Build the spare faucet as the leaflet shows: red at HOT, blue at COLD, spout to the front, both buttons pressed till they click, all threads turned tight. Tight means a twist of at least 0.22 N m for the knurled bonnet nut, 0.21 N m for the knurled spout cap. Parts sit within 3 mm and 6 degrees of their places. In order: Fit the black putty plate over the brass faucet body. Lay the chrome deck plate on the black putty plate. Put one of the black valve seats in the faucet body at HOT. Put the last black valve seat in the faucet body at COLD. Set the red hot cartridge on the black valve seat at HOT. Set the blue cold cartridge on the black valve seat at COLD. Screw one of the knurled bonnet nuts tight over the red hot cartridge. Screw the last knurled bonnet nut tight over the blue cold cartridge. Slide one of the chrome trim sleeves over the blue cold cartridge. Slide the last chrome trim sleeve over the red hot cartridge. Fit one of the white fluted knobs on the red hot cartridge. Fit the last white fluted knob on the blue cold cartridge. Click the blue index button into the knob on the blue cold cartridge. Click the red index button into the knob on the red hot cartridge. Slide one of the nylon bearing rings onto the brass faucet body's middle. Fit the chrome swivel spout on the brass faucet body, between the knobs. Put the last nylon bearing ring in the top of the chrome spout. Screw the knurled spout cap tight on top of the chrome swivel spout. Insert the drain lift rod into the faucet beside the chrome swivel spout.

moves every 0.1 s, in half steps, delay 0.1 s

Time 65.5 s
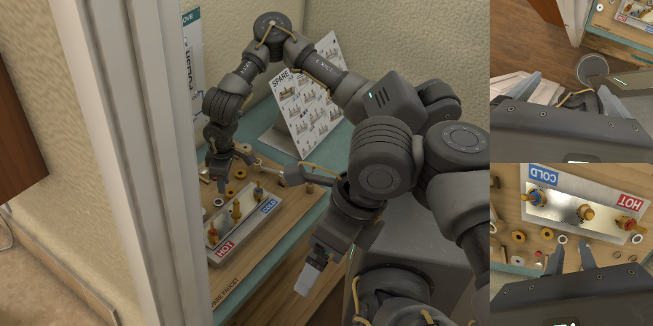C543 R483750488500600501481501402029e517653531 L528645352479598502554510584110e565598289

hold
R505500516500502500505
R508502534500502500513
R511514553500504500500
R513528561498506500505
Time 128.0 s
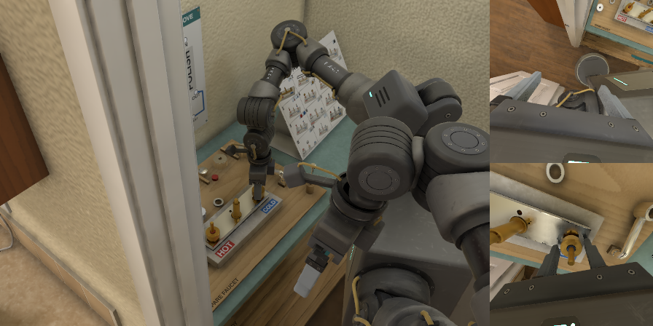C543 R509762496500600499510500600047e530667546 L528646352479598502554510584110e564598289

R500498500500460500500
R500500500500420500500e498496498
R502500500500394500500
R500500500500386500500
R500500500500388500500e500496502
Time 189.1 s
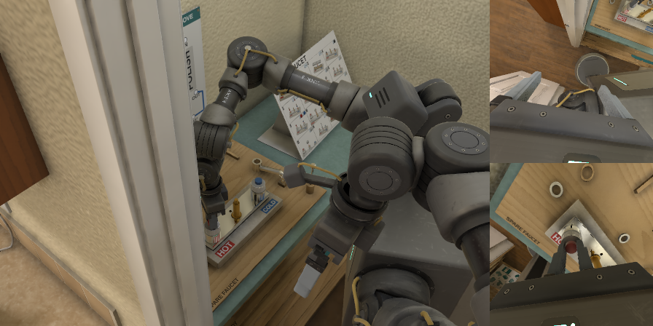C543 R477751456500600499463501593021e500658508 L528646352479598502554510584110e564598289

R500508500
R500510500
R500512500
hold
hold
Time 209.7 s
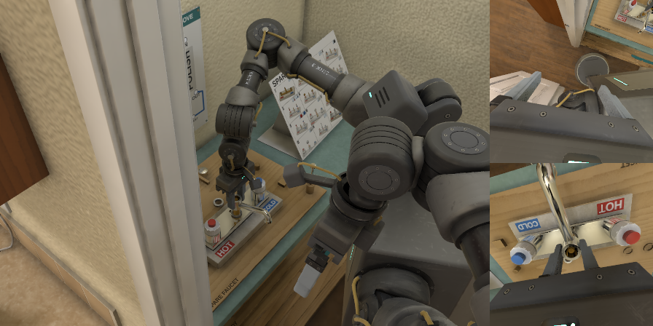C543 R493753476500600500439499421032e512656527 L528645352479598502554510584110e564598289

R500510500
R500510500
R500512500
R500512500
R500512498
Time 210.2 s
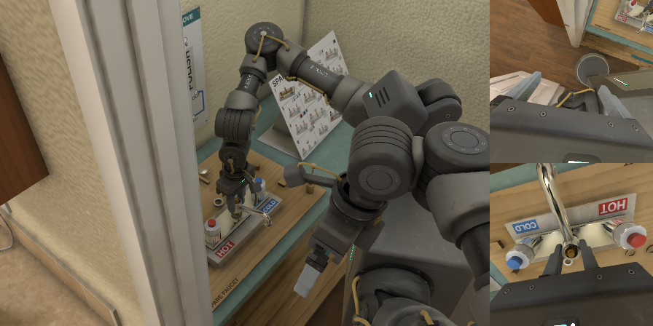C543 R493756476500600499439499421032e512658527 L528645352479598502554510584110e564598289

R500512498
R500510500
R500508500
R500506500
R500506500
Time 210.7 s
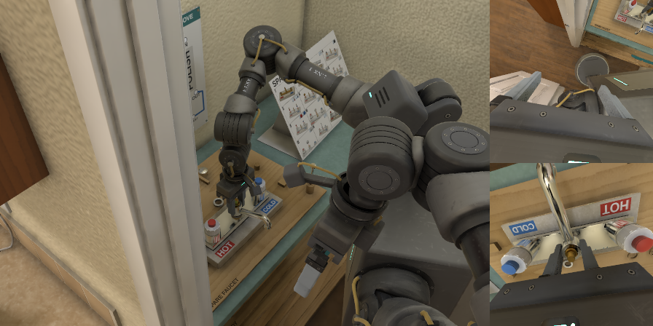C543 R493759476500600500439499421032e511660527 L528645352479598502554510584110e564598289

hold
hold
R500500500500500500513
hold
hold
hold
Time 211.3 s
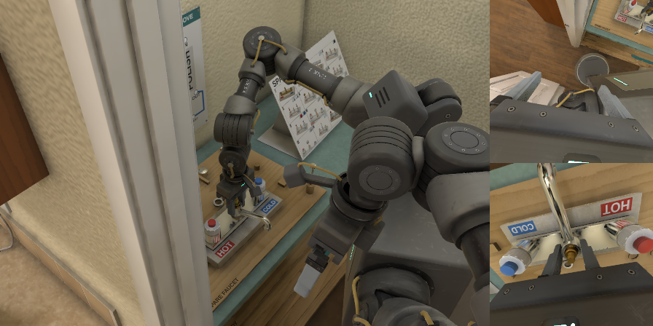C543 R493760476500600500439500421041e511661526 L528646352479598502554510584110e564598289

hold
hold
R502500500500500500478
hold
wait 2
R500500500
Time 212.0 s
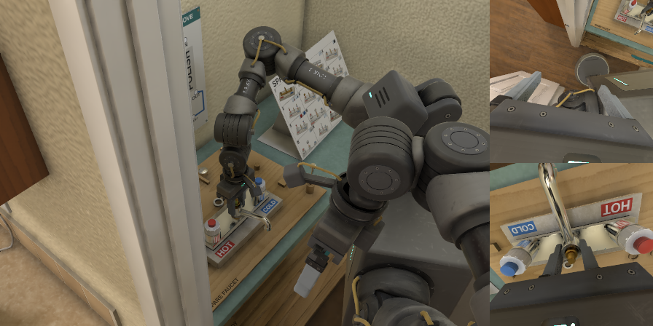C543 R493760476500600500439500421032e511661527 L528646352479598502554510584110e564598289

hold
R500500500500502500500
R500500500500506500500
R500500500500508500500
R500500500500508500500
R500500498500508500500
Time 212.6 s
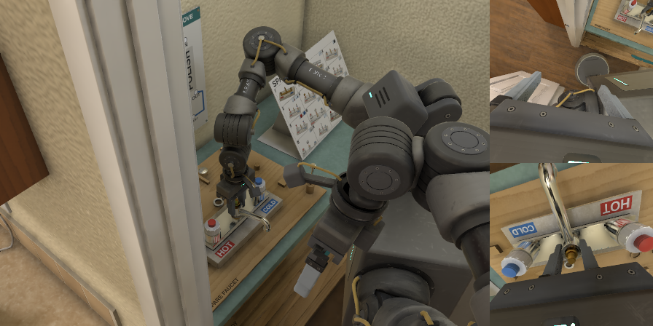C543 R493760476500600500436500423032e511661526 L528645352479598502554510584110e564598289

hold
R500500500500502500513
hold
hold
hold
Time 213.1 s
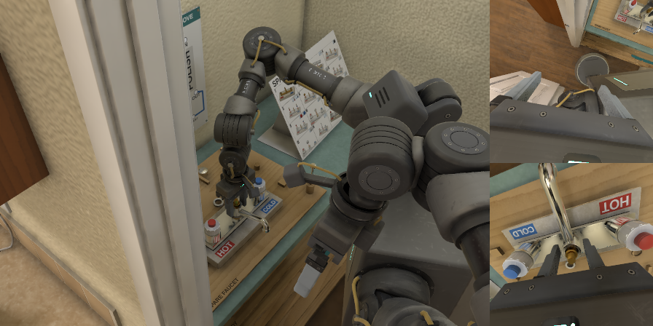C543 R493760476500600500433500425045e511661526 L528646352479598502554510584110e564598289

R500500500
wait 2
R500482500
R498466502500500500503
R487456519500506500500
R474462541500514500507e527470523
R459482564500526500500e530484532
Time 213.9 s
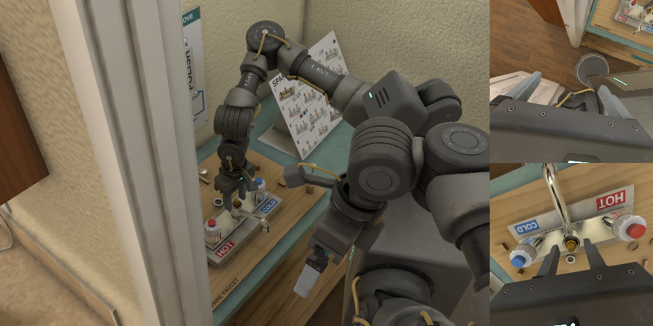C543 R491753478500600500432500427051e513658527 L528646352479598502554510584110e564598289

R450508578500534500500e525508529
R450536578500538500500e517528527
R454554568500538500500
R467562548500532500500
R480562531502526500500
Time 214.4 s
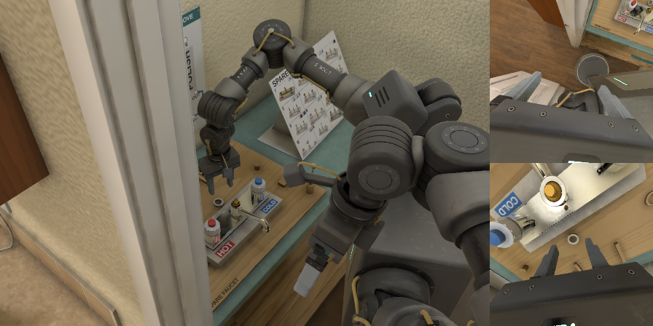C543 R480759495500600499413500450052e518660534 L528645353479598502554510584110e564598289

R489556515502518502500
R496544506500512502500
R500524502
R500508500
hold
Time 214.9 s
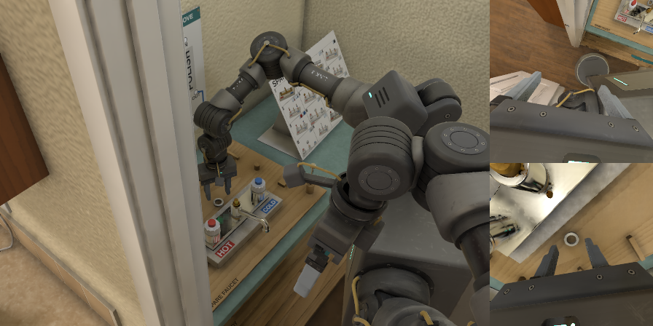C543 R478770499500600500408500460052e517669535 L528645352479598502554510584110e564598289

hold
hold
R500510500
R500522500
R500534500
R500536500
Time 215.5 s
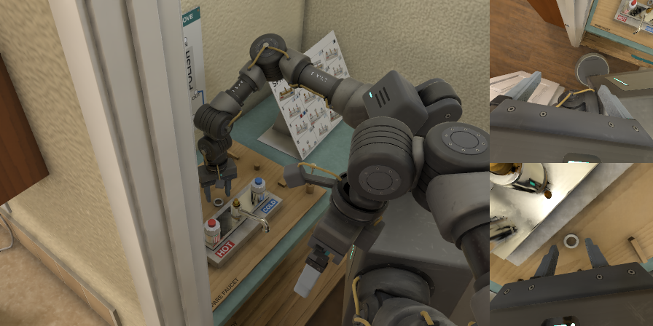C543 R478773498500600500408500460052e516671534 L528645352479598502554510584110e564598289

R500530500
R500522500
R500512500502500500500
hold
hold
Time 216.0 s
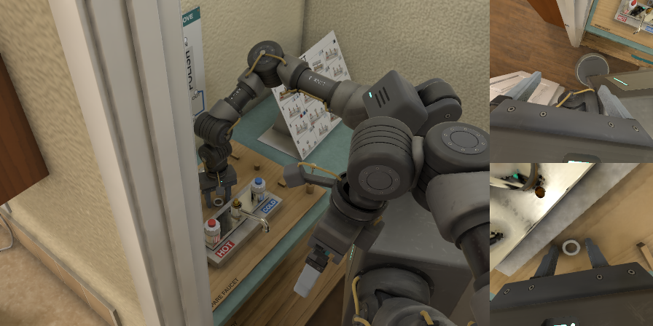C543 R478778498500600500408500460052e515675533 L528645352479598502554510584110e564598289

hold
R500498500500500500471
hold
hold
R500500500
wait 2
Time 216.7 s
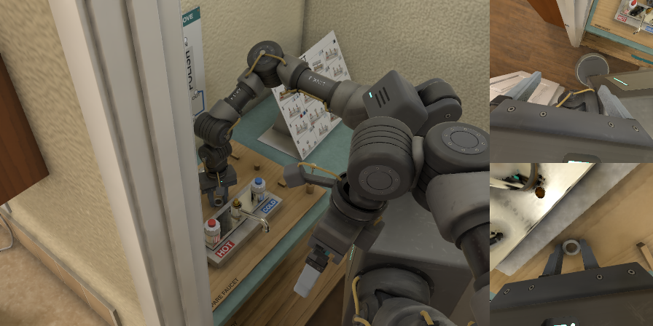C543 R478778498500600500408500460032e515675533 L528645352479598502554510584110e564598289

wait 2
R500480500
R500458498e504468502
R502430492e506448502
R511412487e508438500
R517400473
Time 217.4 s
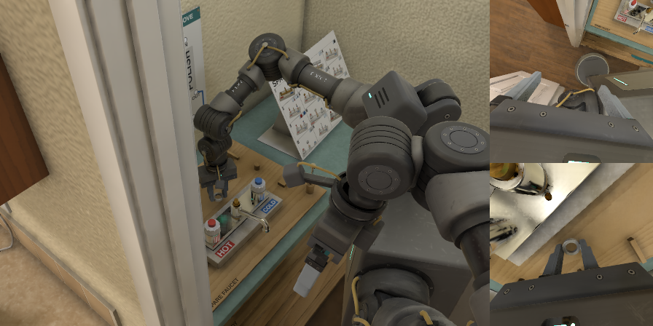C543 R478769498500600500408500460032e516670534 L528645353479598502554510584110e565598289

R528404461
R535412444
R543426434
R546450430
R545470434
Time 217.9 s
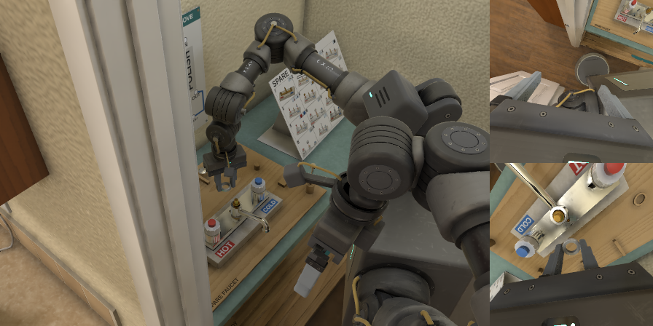C543 R486747486499600501408500460032e518655532 L528646352479598502554510584110e564598289

R535496446e479488471
R524512463
R511514483
R504506494
hold
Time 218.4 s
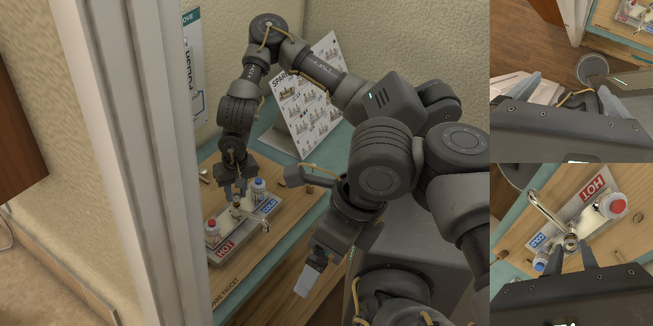C543 R493747476500600501408500460032e514652527 L528646352479598502554510584110e565598289

hold
hold
R500502500
R500508500
R500512500
R500512500
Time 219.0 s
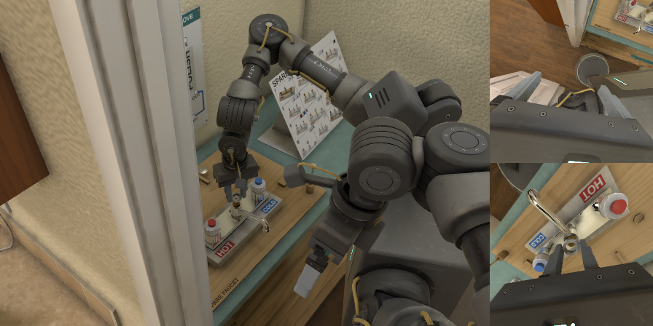C543 R493747476500600500408500460032e513653527 L528646352479598502554510584110e564598289

R500512500
R500512500
R500510500
R500508500
R500508500
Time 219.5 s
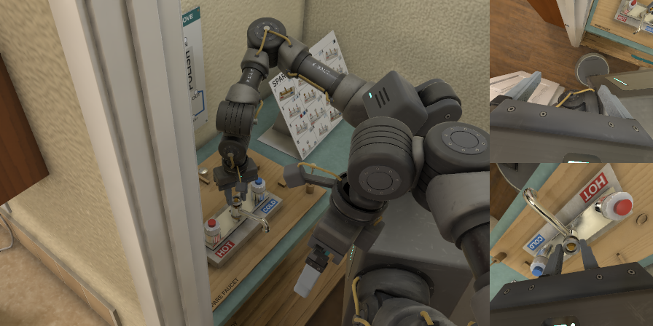C543 R493750476500600500408500460032e513655527 L528645352479598502554510584110e564598289

R500508500
R500506500
R500506500
R500506500
R500506500
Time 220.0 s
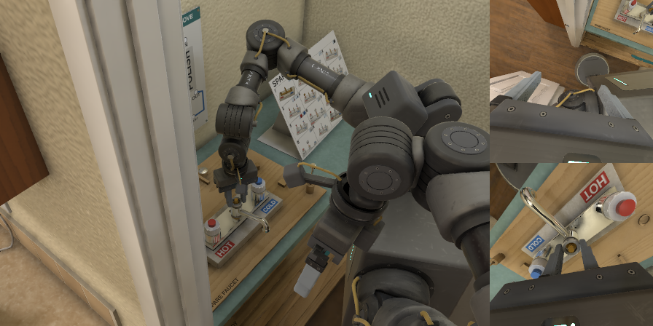C543 R493752476500600500408500460032e512657527 L528645352479598502554510584110e564598289

R500506500
R502506500
hold
hold
R500502500500500500513
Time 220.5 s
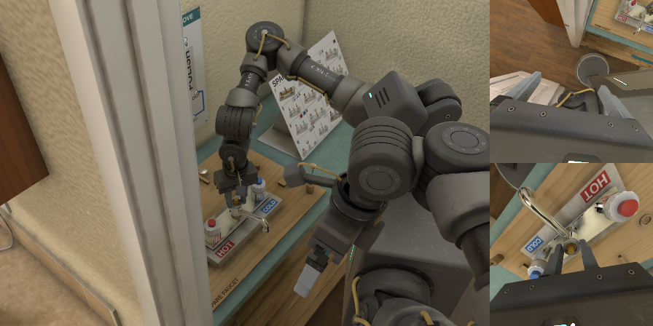C543 R493753476500600500408500460032e512658527 L528645352479598502554510584110e564598289

hold
hold
hold
hold
hold
hold
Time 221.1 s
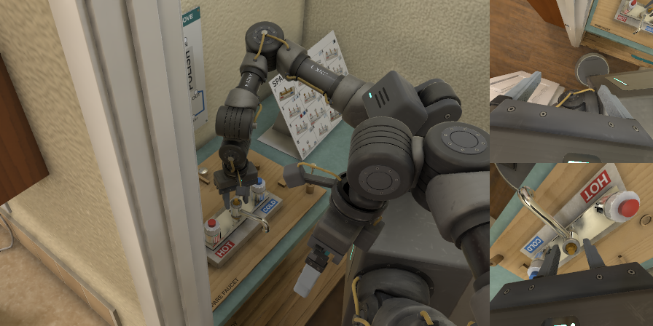C543 R493754476500600501408500460045e512658527 L528645352479598502554510584110e564598289

hold
R498484506500494500500
R491468516500486500503
R478464539500470500500
R467474564500452500505
R460490580500438500500
R458500582500430500500e531492530
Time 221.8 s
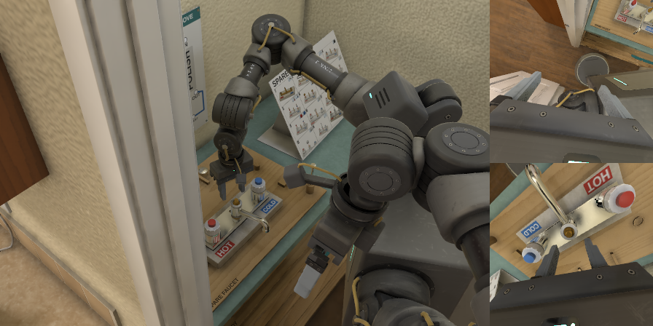C543 R489748483500600500418500443050e517654531 L528646352479598502554510584110e564598289

R460506576500428500500
R462506570500426500500
R465510566502424500500
R467512564502424500503
R467516564500426502500
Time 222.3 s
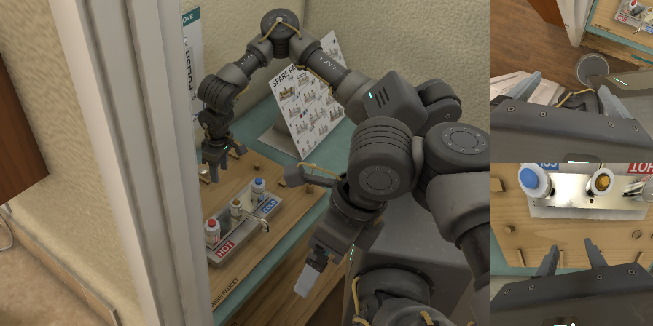C543 R479749501500600500466500406050e522654537 L528646352479598502554510584110e564598289

R465518564500426502500
R467524564500426500500e500520506
R467526564500426500500e496528504
R465534566500426500500e494538504
R465542566500428502500e490540499
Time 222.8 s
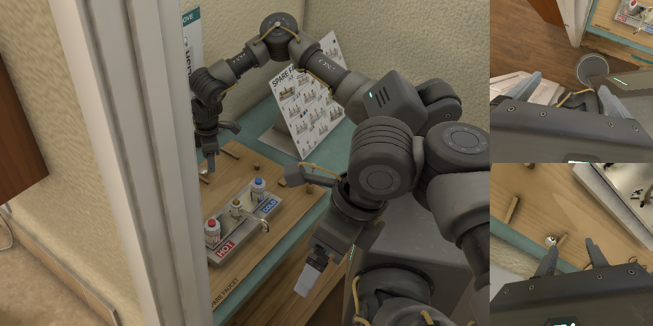C543 R471754517500600500528500404053e522658538 L528645352479598502554510584110e564598289

R469550558500436502500e484548495
R476552547500446502500
R484550529502462500500
R491542516502474500500e490534495
R496524504e498528502
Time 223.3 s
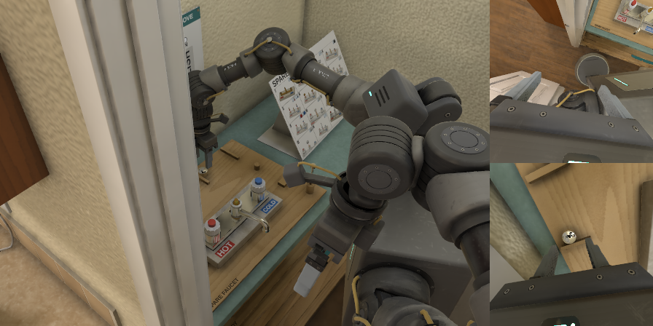C543 R464766531500600499571499430053e519668536 L528645353479598502554510584110e564597288

R500508502
hold
hold
hold
R500510500
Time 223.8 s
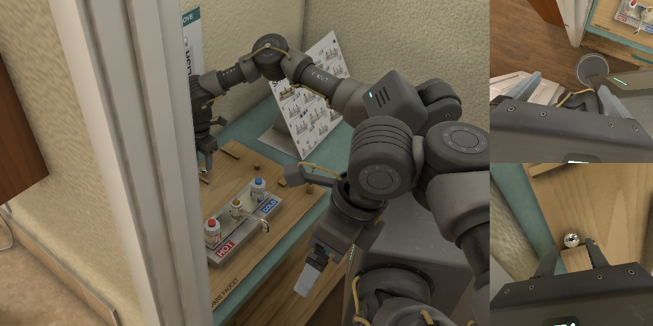C543 R464769531500600500575500434053e518672536 L528645352479598502554510584110e564598289

R502524500
R502534500
R500534500
R500530500
R500524500
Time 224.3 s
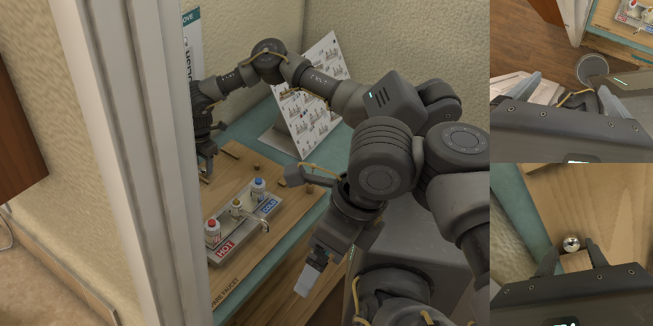C543 R464774531500600500575500434053e517675536 L528645352479598502554510584110e564598289

R500512500
hold
hold
hold
R500500500500498500470
hold
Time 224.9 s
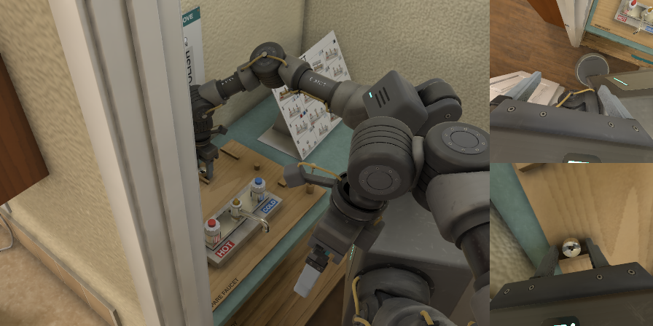C543 R464778531500600500575500434053e517677535 L528645352479598502554510584110e564598289

hold
hold
hold
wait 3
R500482498
R502460496
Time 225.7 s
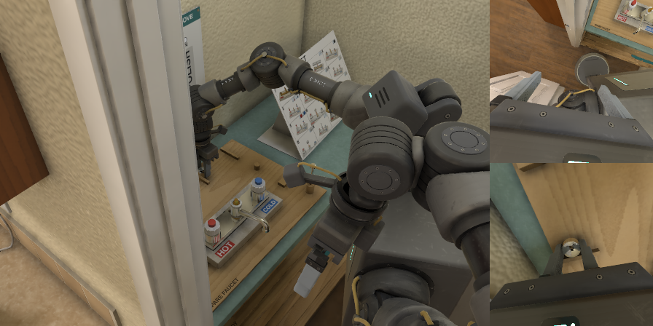C543 R464778531500600500575500434031e517677535 L528645352479598502554510584110e564598289

R507436488
R515424475
R524418455
R533420438
R540428426
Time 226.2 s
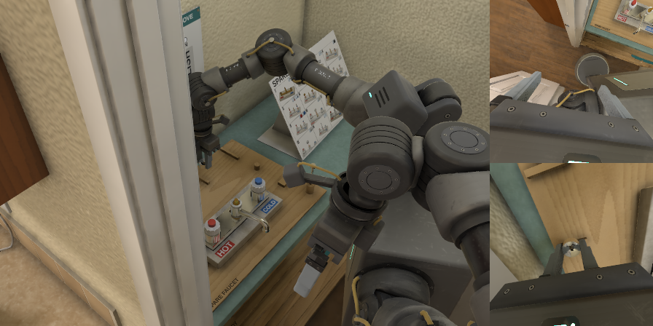C543 R466763527500600500575500434031e521668538 L528645352479598502554510584110e564598289

R544440418
R547448412
R547454408e499456488
R549464406e491448478
R551470404
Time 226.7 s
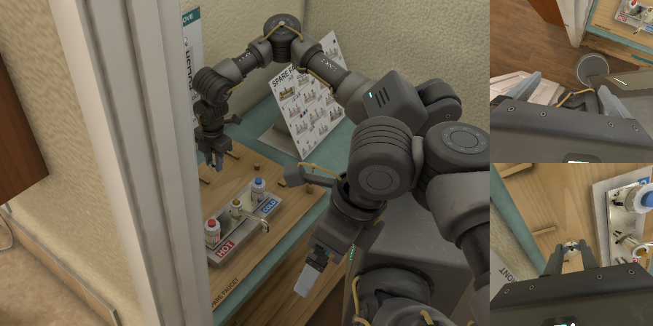C543 R477748507499600500575501434031e524658539 L528645352479598502554510584110e564598289

R551478404
R549484406
R544496414
R538504428
R527516447
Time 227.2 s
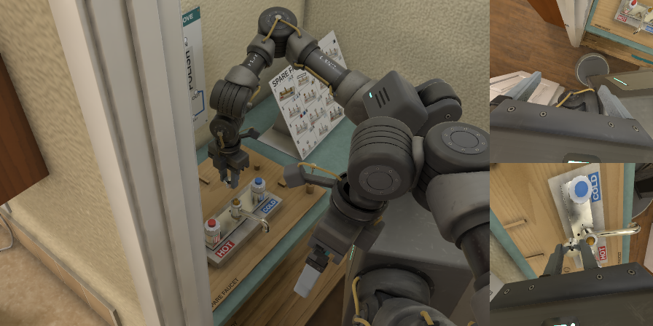C543 R489743484500600500575500434031e518651532 L528645352479598502554510584110e564598289

R518520467
R509516484
R504506494
hold
hold
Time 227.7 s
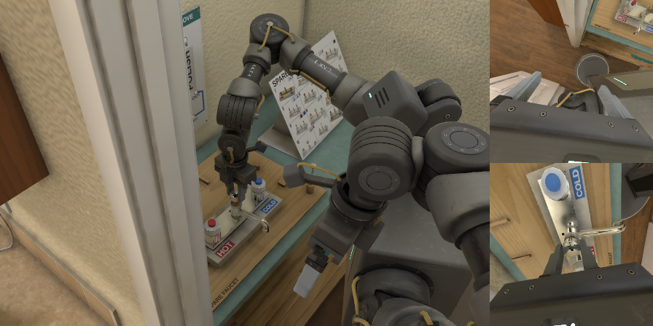C543 R493746476500600500575500434031e514653528 L528646352479598502554510584110e564598289

hold
R500502500
R500508502
R500510502
R500508502
R500508500
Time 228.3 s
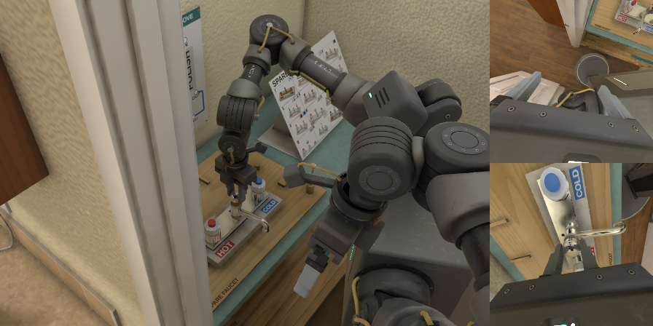C543 R493747476500600500575500434031e514654528 L528646352479598502554510584110e564598289

R500510500
R500510500
R500508500
R500506500
hold
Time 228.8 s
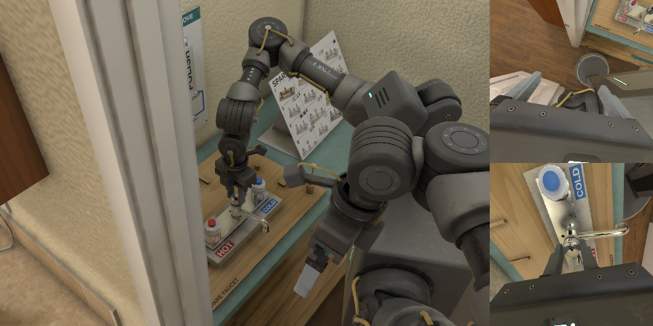C543 R493749476500600500575500434031e513656528 L528646352479598502554510584110e564598289

R500500500
hold
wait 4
R500500500500544500500
R500500500500586500500
R500500500500612500500
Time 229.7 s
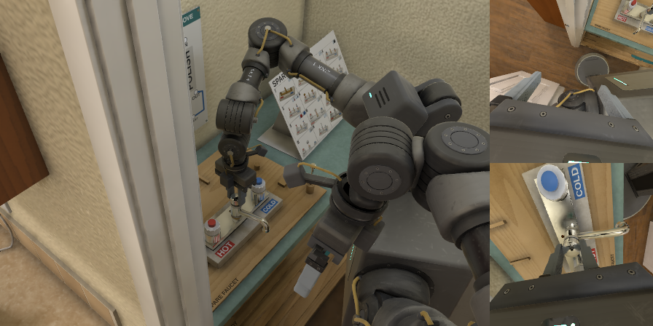C543 R493750476500600500569500428031e513656528 L528645352479598502554510584110e564598289

R500500500500614500500e500502500
R500500500500614500500e500486496
R500500502502614500500e498478492
R500500502500614500500
R500500502500614500500
